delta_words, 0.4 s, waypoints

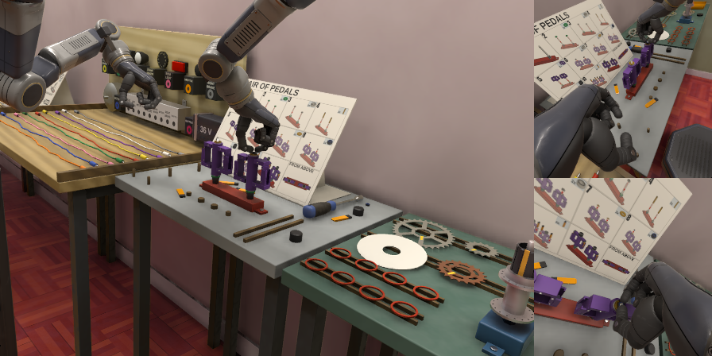R -4 258 990, 0 100 0, 85 0 53, 0, tips 17 35 107, 19 55 109, 7 44 66, -10 42 59, -22 40 53. L -318 212 1157, 3 88 -47, -100 0 -6, 14, tips 18 -27 106, 17 -67 108, 6 -44 74, -10 -40 66, -21 -39 60. Base. Camera 390, 3 30 95, 100 -9 0

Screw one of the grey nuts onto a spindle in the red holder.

R left 4 down 2 near 1 cw 47t503519488i504483488m500501499r499501499l500501499 L right 0i501500500m500500500r500500500l500500500 B500500500
